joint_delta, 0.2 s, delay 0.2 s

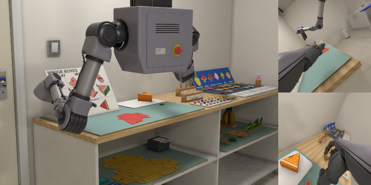R joints 38 34 79 2 -85 61, 602 -601 1044, 28 5 -96, 35 -94 6, 29, tips 15 16 108, 24 76 110, 5 44 75, -11 40 67, -27 38 59. L joints -3 22 122 79 -94 -60, 353 165 877, 0 -34 -94, -1 94 -34, 29, tips 56 -104 74, 30 -143 97, 5 -153 102, -20 -145 98, -44 -122 85. Torso joints 453. Base. Camera -1193 985 1297, 78 -60 -17, -61 -79 0

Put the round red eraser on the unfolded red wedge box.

R502502497501501498500t500500500i500500500m500500500r500500500l500500500 L501494500496497500500i500500500m500499499r500500501l500500500 B490528498
